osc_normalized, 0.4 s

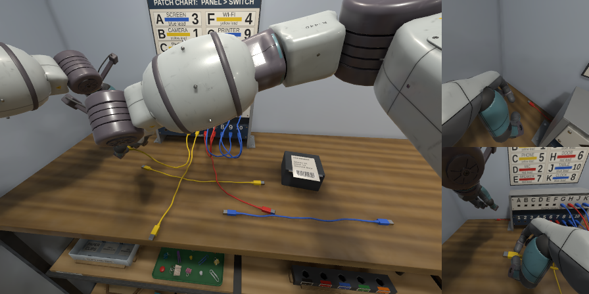R 738 234 143, 22 49 -84, 91 -42 -1, 2, tips 25 41 133, 28 70 136, 9 56 79. L 978 320 185, 42 -36 -83, -65 -76 0, 14, tips 24 -34 133, 26 -82 135, 9 -54 93. Base. Head -5 34. Camera 263 -8 459, 83 -7 -56, -9 -100 0

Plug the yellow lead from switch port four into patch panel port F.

[0.139, -0.259, 0.062, 0.002, 0.003, -0.451, 1.00, 0.000, 0.000, 0.000, 0.000, 0.000, 0.000, 0.000, 0.000, 0.000, 0.000, 0.000, 0.000, 0.000, 0.000, 0.000, 0.76, 0.000, 0.000, 0.000, 0.000, 0.000, 0.000, 0.000, 0.000, 0.000, 0.000, 0.000, 0.000, 0.000, 0.000]
